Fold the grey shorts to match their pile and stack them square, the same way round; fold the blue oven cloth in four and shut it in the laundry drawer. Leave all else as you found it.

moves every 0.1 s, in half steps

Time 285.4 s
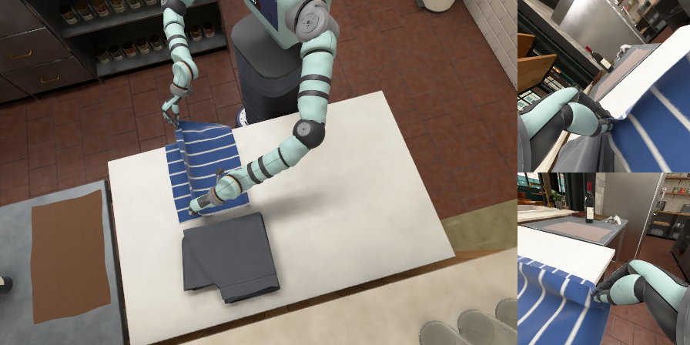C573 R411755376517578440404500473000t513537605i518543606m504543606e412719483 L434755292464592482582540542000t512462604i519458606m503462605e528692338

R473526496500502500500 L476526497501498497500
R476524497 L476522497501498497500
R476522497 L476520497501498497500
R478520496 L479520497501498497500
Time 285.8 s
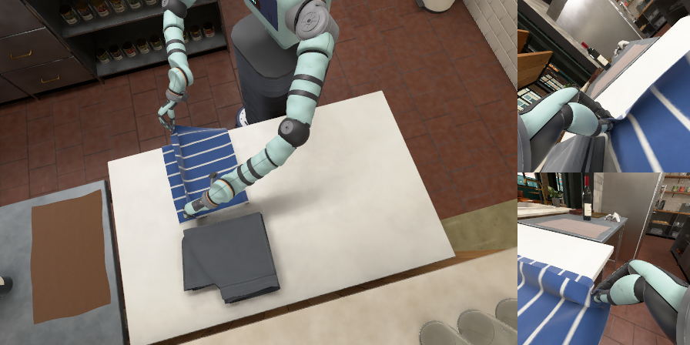C573 R405762375516578439403500474000t513537605i518543606m504543606e413720482 L428762291466593483582538543000t512462604i519458606m503462605e518694341

R479520497 L482518498t505470482
R482520498 L483518497501500497500
R483518500 L484518498
R486514500 L486510500
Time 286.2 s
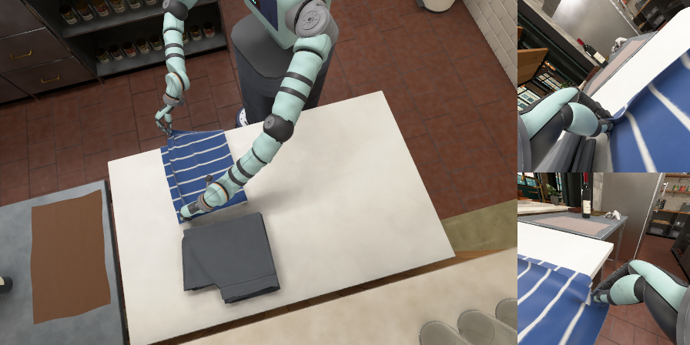C573 R401767374516578439403500474000t513537605i518543606m504543606e414720480 L424767290468593484583536543000t512462604i519458606m503462605e507697345

R492508503 L492500503499498498500
R499500503
hold
hold
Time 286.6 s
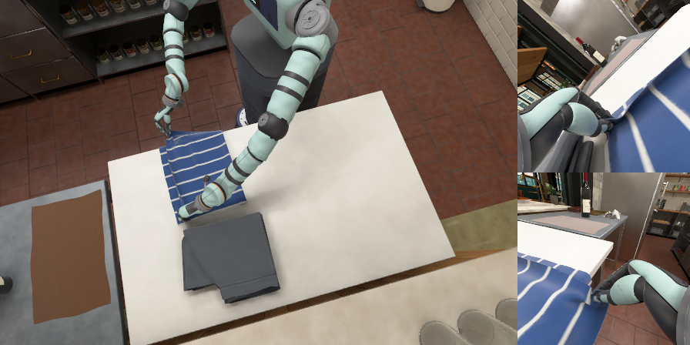C573 R400768373516578439403500474000t513537605i518543606m504543606e414720480 L423767289469593483583536543000t512462604i519458606m503462605e505698347

hold
hold
hold
hold
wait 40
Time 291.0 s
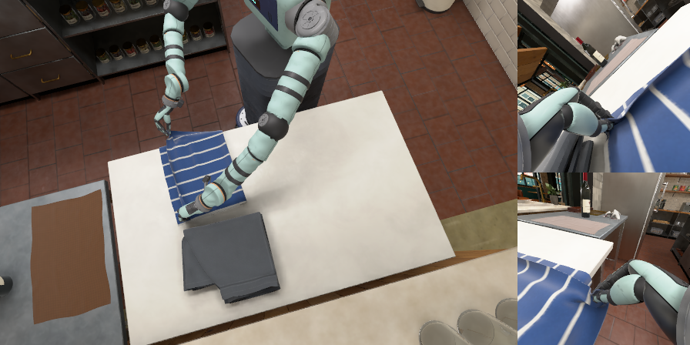C573 R400768373516578439403500474000t513537605i518543606m504543606e414720480 L423767289469593483583535544000t512462604i519458606m503462605e505698347

R497496502e496490493 L502496503
R491494501
R491494501
R491494501 L502496503
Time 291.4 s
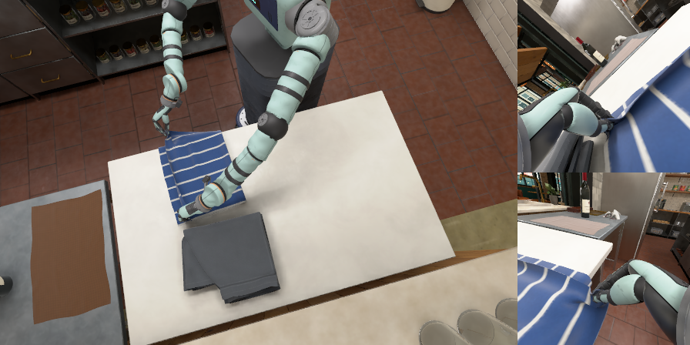C573 R398768373516578439403500474000t513537605i518543606m504543606e413719479 L423767289469593483583535544000t512462604i519458606m503462605e504698347

R490492500
R491494501 L502494503
R495496503
hold
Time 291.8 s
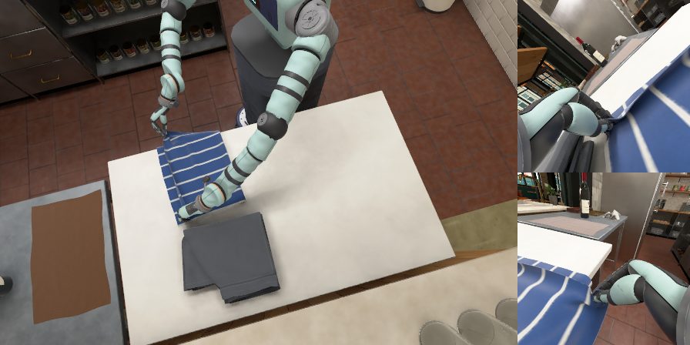C573 R396767373516578439403500474000t513537605i518543606m504543606e413718479 L423767289469593483583535543000t512462604i519458606m503462605e504698347

hold
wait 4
Rt504533481i496477487m500488493 L501492504t505471483i496523488m502509494
Rt503523489i497483492m500492496 L501490504t503480490i497516492m501505496
Rt501503497i499500499m499502498 L501488504t501499498i499500499m500495500
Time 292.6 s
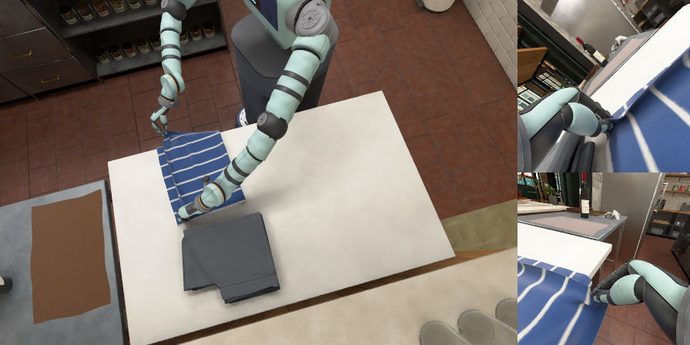C573 R396767373516578439403500474000t513537605i519543606m504543606e413718479 L423767289469594483583535544000t512462604i519457606m503462605e504697347

Rt500498499m499501499 L501488504t500503501i500499500
R500492507t500492499i499508500m500507500 L501486504t500510501i499494499m501490501
R500486510t500495499i499502499m500503500 L501482504t500507501i499498498m501494500
R497480517t500490499i499508498m500508500 L503476505t500511500i498492498m502490500
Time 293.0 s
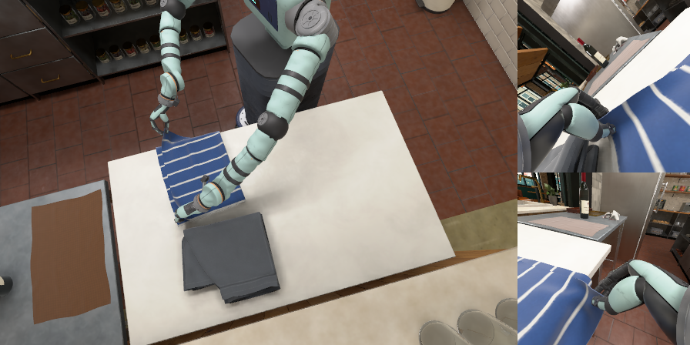C573 R396766374516578440403500474004t513532604i518548605m503548605e412718480 L422765289469593483583536544003t512469604i518453605m503453605e504695346

R495472521t500496500i500503499m500503500 L506470505t500503500i499497500m501497500
R495464525t500493501i500507501m500507501 L507460510t500506500i500494501m500494500
R495462528t500490501i500510501m500510500 L508454512t500509500i501491501m499491500
R496476519t500488501i500513501m500513500 L507468510t500511500i501489500m499489500
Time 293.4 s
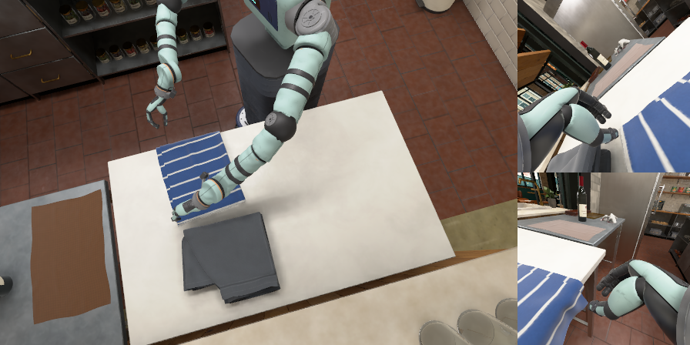C573 R395759379516578439403500474023t513522605i517557605m503557605e409716485 L423756290469593483583536544022t512478604i518443605m503443605e510688342

R498490508 Li500492500m500492500
Ri500505500
L502498503
hold
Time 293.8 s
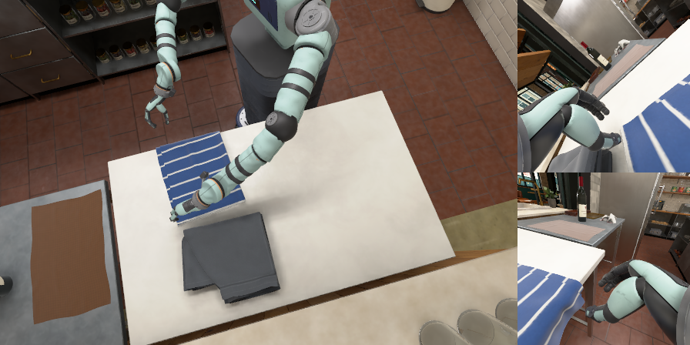C573 R395759379516578440403500474037t512515605i518564605m503565605e408716486 L424756289469593483583535544034t512484604i518438605m504437605e510687342

hold
hold
R503492512502498506500 L511484517499502503500t500501500i500498500m500499500
R506488523501496512500t500498500i500501500m500501500 L521470527497504507500t500503500i500497500m500497500
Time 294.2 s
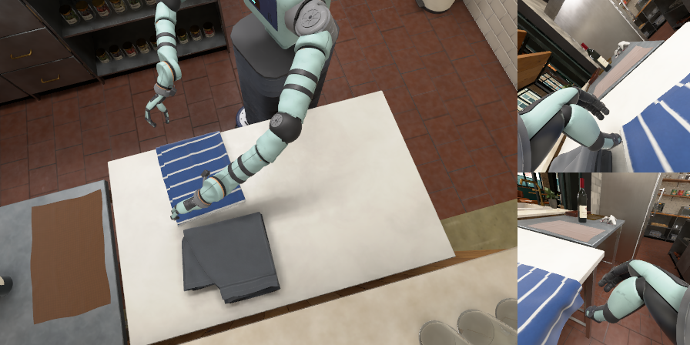C573 R395758380514579440404497473037t512515605i518565605m503565605e408716487 L425754291467593483583537543035t512484604i518437605m504437605e513687340

R509484528500496514500i500502500m500502500e490496521 L527458532497502509500i500497500
R509484530501496516500i500501500m500501500 L528452537495502511500
R508482533502494518500t500497500i500502500m500502500 L528450541495504511500t501503500i500497500m500497500
R508482533501494519500i500502500 L526452545495504511500
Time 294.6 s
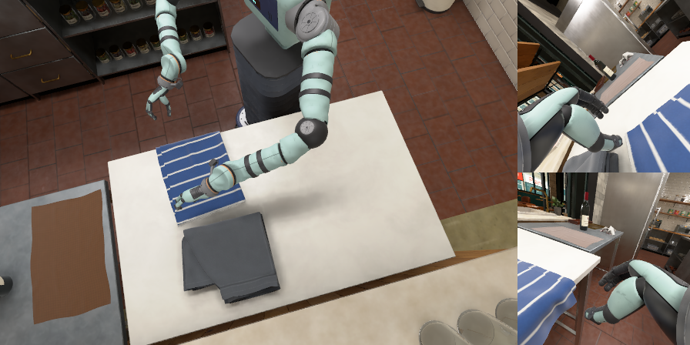C573 R396755387506581441406485469042t512512605i518566605m503567605e406715493 L431744299460590480580544540041t513488604i518434605m503433605e531688337

R508480536499494520500t500497500i500503500m500503500 L525458551495504511500t500504500i500496500m500496500
R509480538500494522500m500502500 L524464554496506512500t500502500i500498500m500498500
R510478539501492523500t500497500i500503500m500503500 L523474559495506513500t500504500i500496500m500496500
R512478543501492523500 L523482562495504513500t500502500i500498500m500498500
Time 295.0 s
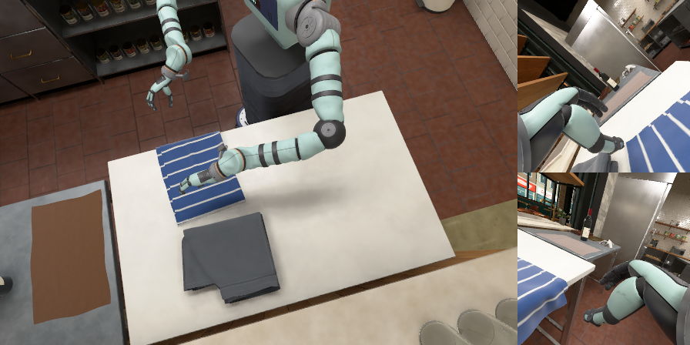C573 R398751395495581442412469464048t512509605i518569605m503570605e405716501 L436738311452585478577553535049t513491604i518430605m503430605e544692338

R510478544502492525500t500497500i500503500m500503500e490490536 L521488566496504512500t500505500i500496500m500496500
R510478544502492525500t500497500i500503500m500503500e491488533 L517490571496506512500t500502500i500498500m500498500
R510478544502492525500i500503500e493492536 L515492575496506512500t500504500i500496500m500496500
R512478545502492525500t501496500i500503500m500503500e496492537 L514494578496504512500i500498500m500498500
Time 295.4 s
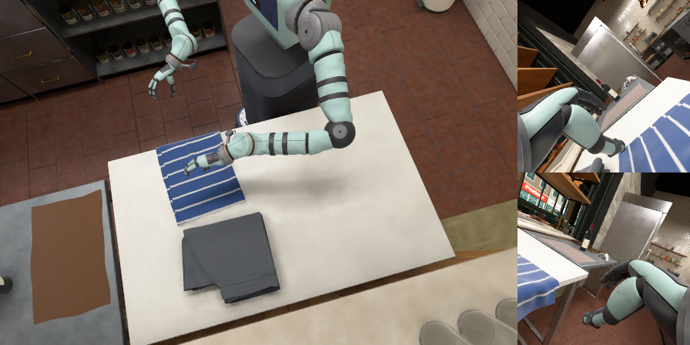C573 R400746405483580443422454458054t512506605i518573605m503573605e403714509 L439736326444580477574561530056t513495604i518426605m503426605e553700341

R512478545501492526500e496490537 L513494580495504511500t500504500i500496500m500496500
R512476543500492524500t500496500i500503500m500503500e498488536 L512494581495504511500i500498500m500498500
R512478543501494523500e498488536 L509494584498504511500t500503500i500497500m500497500
R509478542502494525500t500497499i500503500m500503500 L506494583497504509500i500498500
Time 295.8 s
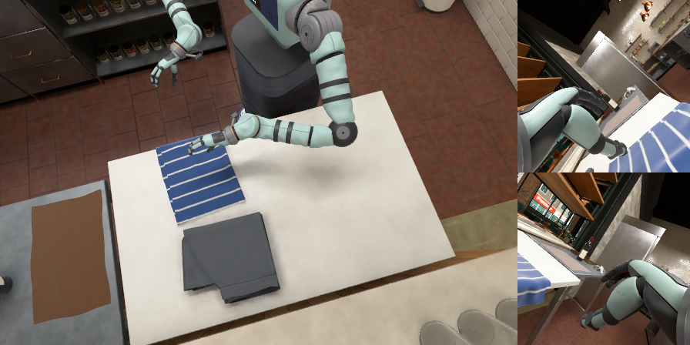C573 R402742413473577442432442455060t513503605i518576605m503575605e403712518 L441735341438575476570566527061t513498604i518424605m503423605e557709345

R508480540501492523500 L505496582497504509500t500503500i500497500m500497500e499540520
R509482538500492522500t500498500i500503500m500503500 L501496579497504509500
R509482538502494521500i500502500 L500496578497504507500t500502500m500498500
R509484535502496521500t500498500i500502500m500502500 L499498573497504507500t500502500i500499500
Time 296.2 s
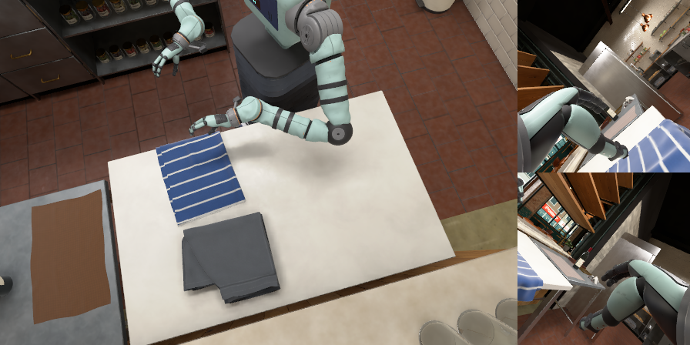C573 R404738422462572442447431450066t512500605i518579606m503579605e402708526 L441734360432570476566572523067t512501604i518421605m503421605e557718350

R509484530501494519500 L497496570497504507500i500499500m500499500
R507484529501494516500t500498500i500502500m500502500 L496496565499504506500i500499500m500499500e481534522
R506486527500496514500i500501500 L496498558498502504500e482530520
R506488523501496512500 L495498549498502504500e482528520
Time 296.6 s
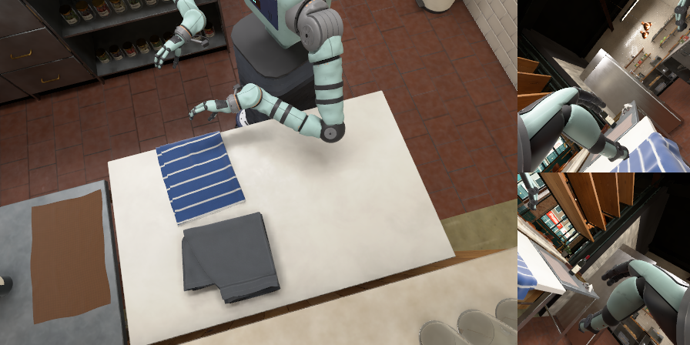C573 R405735428456567441458426448070t512498605i518581606m503580605e403705532 L440734374429567476563575521070t512502604i518420605m503420605e553727356

R503492512500498507500 L499498530
R502496503 L501498512
hold
hold
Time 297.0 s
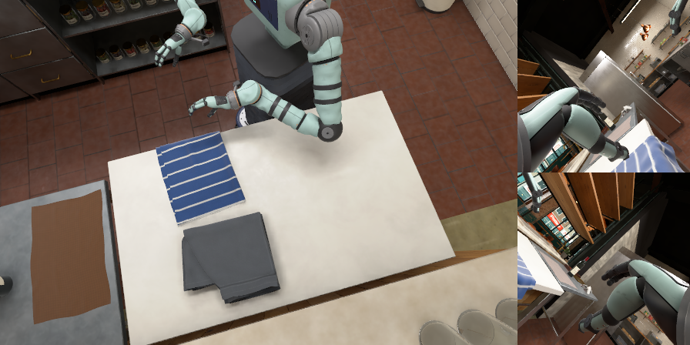C573 R405734429454566440460425448070t512498605i518581606m503581605e403705533 L440734377429566477563575520070t512502604i518420605m503420605e552729357

hold
hold
L502498499
R502498499
L502498499
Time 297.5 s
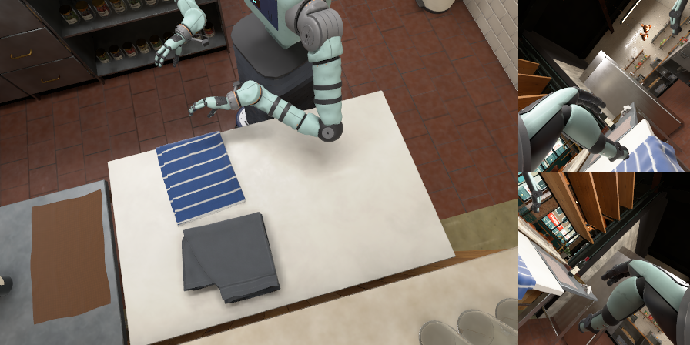C573 R405734429454566440460425448070t512498605i518581606m503581605e403705533 L440734376429566477563575520070t512502604i518420605m503420605e552729357

hold
hold
hold
B500499502
B501495507
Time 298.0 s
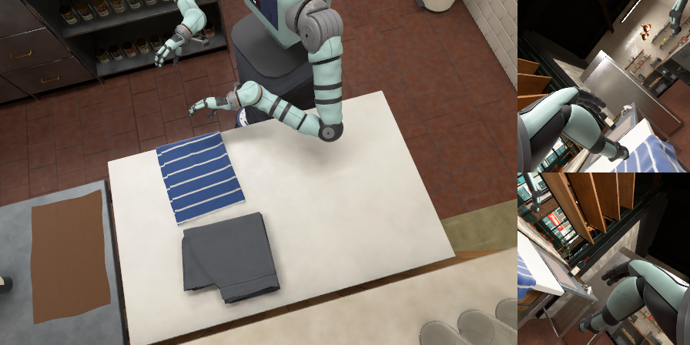C573 R405734428455566440460425447070t512498605i518581606m503581605e403705533 L440734376429566476563575521070t512502604i518420605m503420605e552729357

B503489515
B504482524
R494498506500500500500 B505477531
R495498508 B507471538
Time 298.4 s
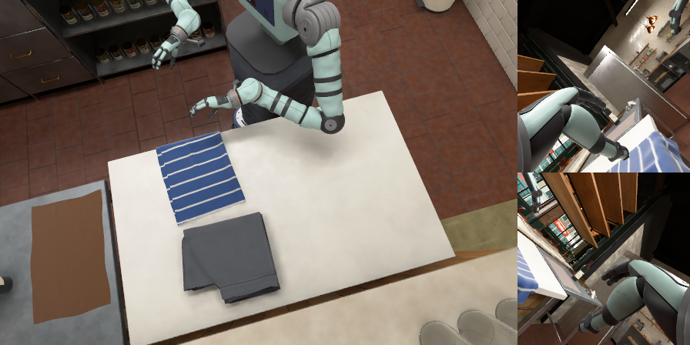C573 R402734425459566437465425444070t512498605i518581606m503581605e393705530 L441734376431566471561575526070t512502604i518420605m503420605e554729365

R500498504 B508466546
B510462553
B511457559
B512453564
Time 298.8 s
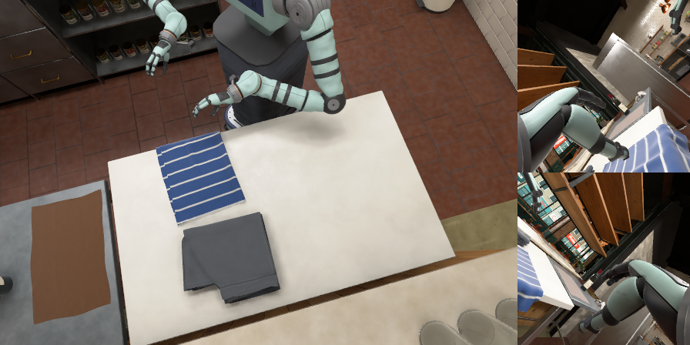C573 R396734419471566431475425439070t512498605i518581606m503581605e371705521 L443734376437566460556575536070t512502604i518420605m503420605e556729384

B514450569
B515447573
B515444576
B516442579
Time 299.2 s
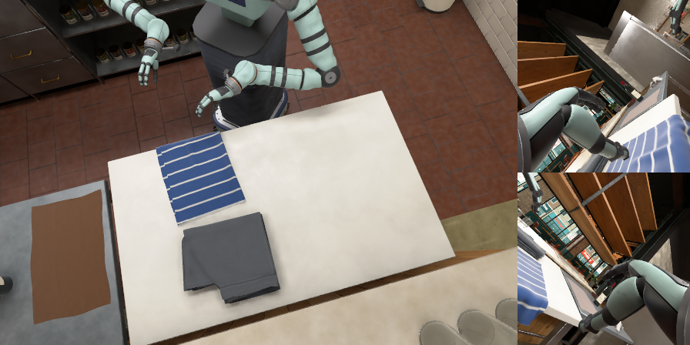C573 R391734410485566427487425435070t512498605i518581606m503581605e343705503 L445734378446566448548575546070t512502604i518420605m503420605e554729410

B516441581
B516441582
B517441581
B517441581
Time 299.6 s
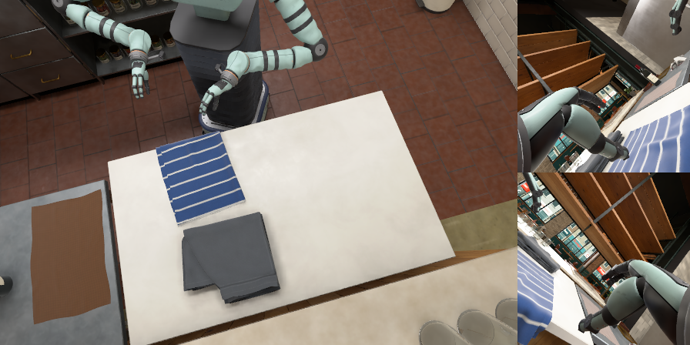C573 R387734398504566425503425434070t512498605i518581606m503581605e318705475 L447734380461566436535575556070t512502604i518420605m503420605e545729438

B516442580
B516444577
B515446573
B514449570
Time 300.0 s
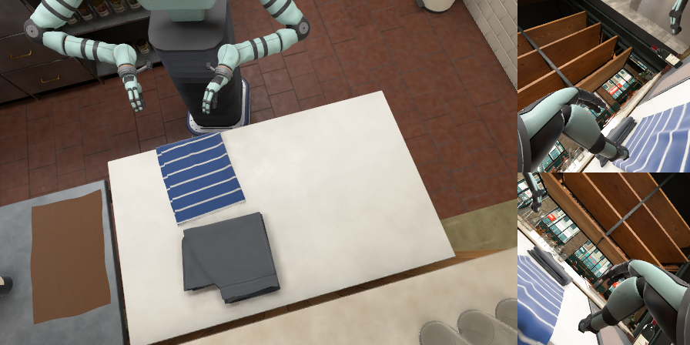C573 R385734385521566428519425437070t512498605i518581606m503581605e300705444 L448734382477566429521575563070t512502604i518420605m503420605e530729461

B513453566
B511456560
B510460554
B509465548
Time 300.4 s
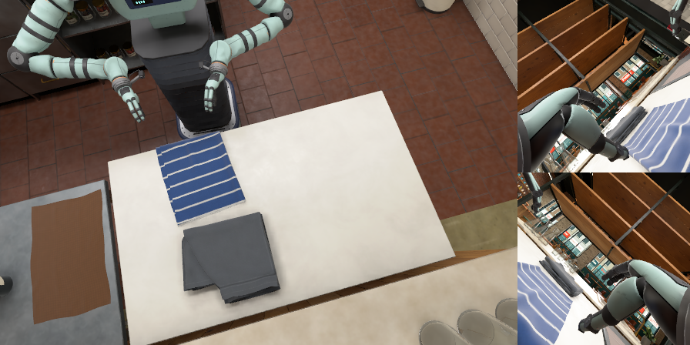C573 R387734374536566434531425442070t512498605i518581606m503581605e292705417 L449734384492566425507575566070t512502604i518420605m503420605e515729477

B507470541
B506475533
B505481526
B503487518
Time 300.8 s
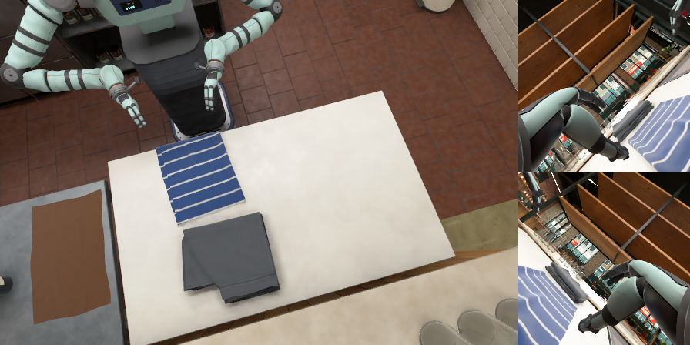C573 R389735369542566438537425445070t512498605i518581606m503581605e290705401 L450734385499566425501575566070t512502604i518420605m503420605e505729485

B501493510
hold
hold
hold
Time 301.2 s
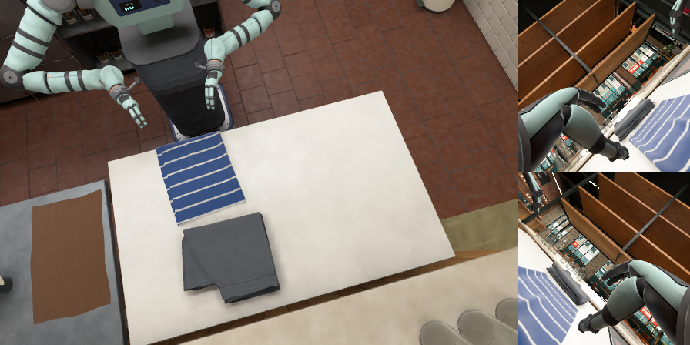C573 R389734369542566438538425446070t512498605i518581606m503581605e290705399 L450734385500566425500575566070t512502604i518420605m503420605e503729486

hold
hold
hold
hold
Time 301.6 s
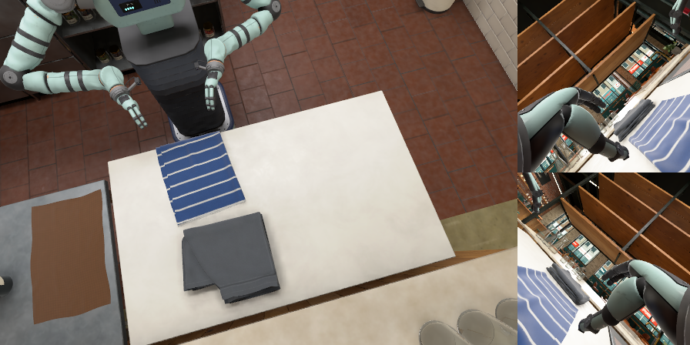C573 R389734368542566438538425446070t512498605i518581606m503581605e290705399 L450734385500566425500575566070t512502604i518420605m503420605e503729486

hold
E498500
E483502
E457506
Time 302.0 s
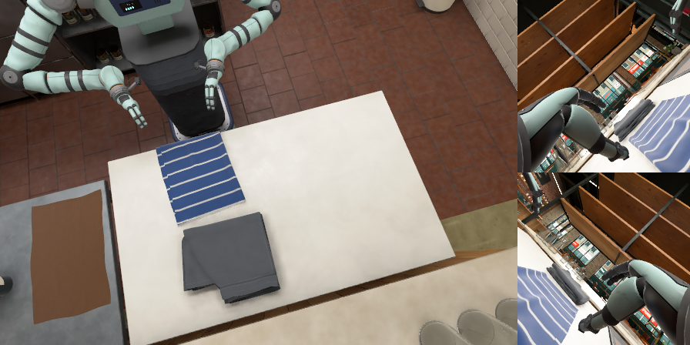C573 R389734369542566438538425446070t512498605i518581606m503581605e290705399 L450734385500566425500575566070t512502604i518420605m503420605e503729486

E433510
E425511
E441508
hold
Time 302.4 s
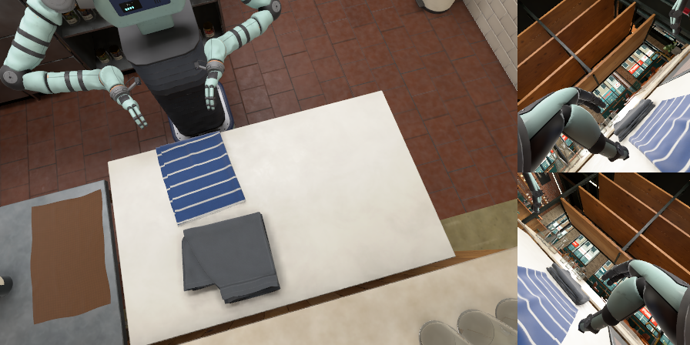C573 R389734369542566438538425446070t512498605i518581606m503581605e290705399 L450734385500566425500575566070t512502604i518420605m503420605e503729486

hold
hold
hold
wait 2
R499500504t500499500i500501500m501501500 L499500504i500499500
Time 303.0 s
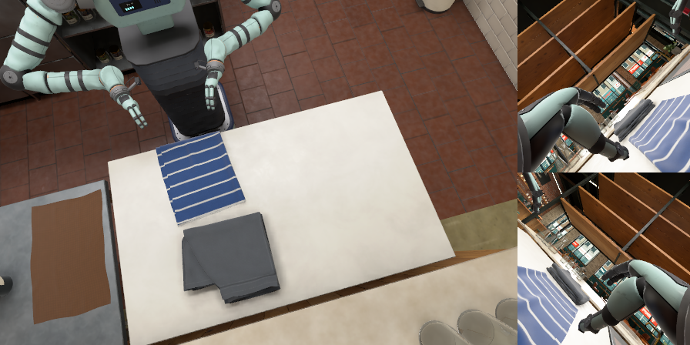C573 R389734369542566438538425446070t512498605i518581606m503581605e290705399 L450734385500566425500575566070t512502604i518420605m503420605e503729486

R498516512497500497500 L497516510496500501500t500501500i500498500m500498500
R496534520493500496500t500497500i500503500m500503500 L493534517492500499500t500503500i500497500m500497500
R496546526490502493500 L490546524487498500500
R496554526488502492500t500497500i500503500m500503500e509550526 L490554526484498499500t500502500i500498500m500498500e463534545
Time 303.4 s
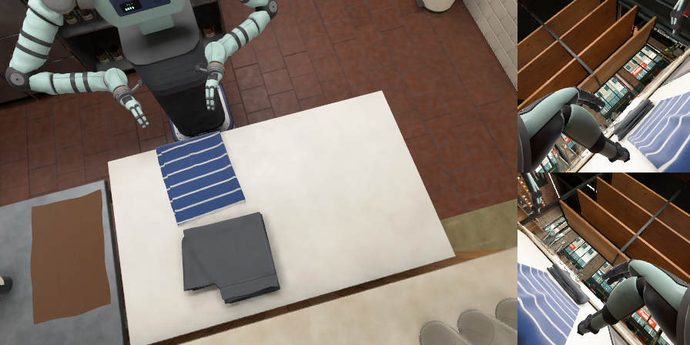C573 R389741372544562435535421449075t512495605i518583605m503583605e290712403 L449741388500562421500579562075t512504604i518417605m503417605e498734492

R497562524485500489500m500502500e513548525 L491564522482498498500t500502500i500498500m500498500e460532540
R498568520483500488500t500498500i500502500m500503500e518552529 L491568516481500500500t500502500i500498500m500497500e456532532
R502572515483502488500e524556529 L493572510479500500500t500502500i500498500e459530518
R504572508483502488500t500498499i500502499m500503500 L494574506477498499500t500502500m500497500e465526499
